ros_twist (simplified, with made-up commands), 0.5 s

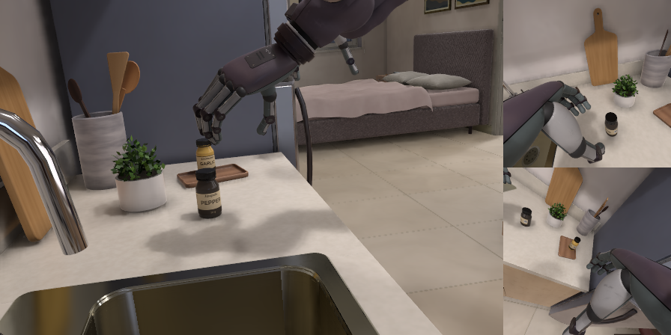R 645 -163 215, 0 0 -100, 100 0 0, 114, tips 15 -24 137, 21 109 141, 4 109 141, -13 110 136, -28 111 118. L 811 212 164, 28 -36 -89, -90 -43 -11, 68, tips 15 -1 139, 21 -84 141, 4 -84 141, -12 -84 136, -27 -87 121. Camera 712 898 288, 11 -96 -27, -99 -10 -8

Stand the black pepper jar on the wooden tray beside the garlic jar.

right_twist: {linear: {x: 0.000, y: -0.001, z: 0.000}, angular: {x: 0.00, y: 0.00, z: 0.00}}
right_gripper: {position: 0.114}
right_thumb: {thumb_x: 0.000, thumb_y: 0.000, thumb_z: 0.000}
right_index: {index_x: 0.000, index_y: 0.000, index_z: 0.000}
right_middle: {middle_x: 0.000, middle_y: 0.000, middle_z: 0.000}
right_ring: {ring_x: 0.000, ring_y: 0.000, ring_z: 0.000}
right_little: {little_x: 0.000, little_y: 0.000, little_z: 0.000}
left_twist: {linear: {x: 0.097, y: -0.054, z: -0.070}, angular: {x: -0.18, y: -0.10, z: 0.17}}
left_gripper: {position: 0.068}
left_thumb: {thumb_x: 0.000, thumb_y: 0.000, thumb_z: 0.000}
left_index: {index_x: 0.000, index_y: 0.000, index_z: 0.000}
left_middle: {middle_x: 0.000, middle_y: 0.000, middle_z: 0.000}
left_ring: {ring_x: 0.000, ring_y: 0.000, ring_z: 0.000}
left_little: {little_x: 0.000, little_y: 0.000, little_z: 0.000}
